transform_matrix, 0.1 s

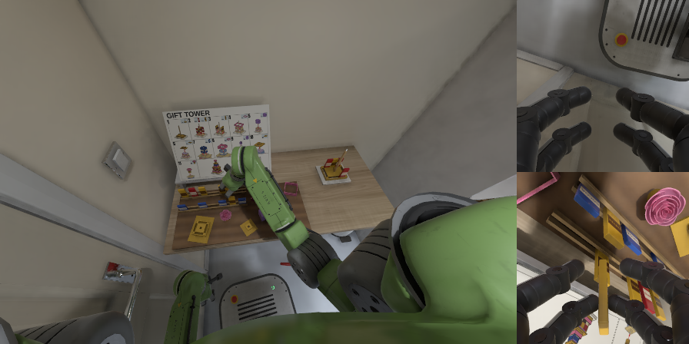R 491 3 999, 30 24 -92, -63 77 0, 30, tips 18 -23 147, 18 23 147, -18 10 147, -18 -10 147. L 196 191 678, 0 0 -100, -98 -20 0, 21, tips 18 18 146, 18 -18 147, -18 -18 147, -18 18 147. Base. Head -14 53. Camera 103 -17 1597, 58 -14 -80, -24 -97 0
right matrix: -0.714 -0.632 0.301 0.491 -0.583 0.775 0.245 0.003 -0.388 0.000 -0.922 0.999; gripper: 0.030; thumb: 0.018 -0.023 0.147; index: 0.018 0.023 0.147; middle: -0.018 0.010 0.147; ring: -0.018 -0.010 0.147
left matrix: 0.197 -0.980 0.002 0.196 -0.980 -0.197 0.002 0.191 -0.002 -0.002 -1.000 0.678; gripper: 0.021; thumb: 0.018 0.018 0.146; index: 0.018 -0.018 0.147; middle: -0.018 -0.018 0.147; ring: -0.018 0.018 0.147
base: 0.000 0.000 0.000
head: -0.242 0.930

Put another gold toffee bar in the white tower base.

right matrix: -0.802 -0.495 0.334 0.492 -0.460 0.869 0.184 -0.028 -0.381 -0.006 -0.924 0.995; thumb: 0.018 -0.024 0.147; middle: -0.018 0.002 0.143; ring: -0.018 -0.003 0.144
left matrix: 0.197 -0.980 0.001 0.196 -0.980 -0.197 0.003 0.191 -0.003 -0.002 -1.000 0.678
